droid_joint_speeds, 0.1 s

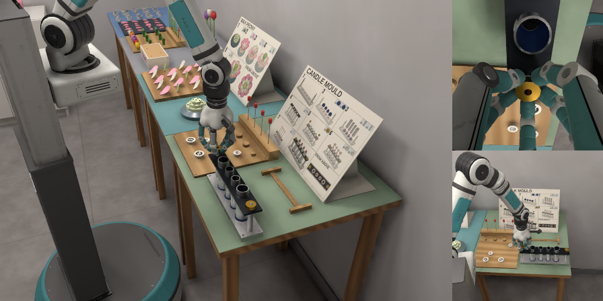R joints 51 34 118 0 28 -167, 350 -352 120, 0 0 -100, -45 89 0, 21, tips 0 -18 146, 19 -6 146, 11 15 147, -11 15 146, -18 -6 146. Torso joints 785. Camera -177 -1219 799, 45 69 -56, 84 -54 0

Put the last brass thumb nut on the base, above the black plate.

[0.00, 0.06, -0.01, 0.00, -0.05, 0.00, 0.96, 0.000, 0.000, 0.000, 0.000, 0.000, 0.000, 0.000, 0.000, 0.000, 0.000, 0.000, 0.000, 0.000, 0.000, 0.000, 0.000]
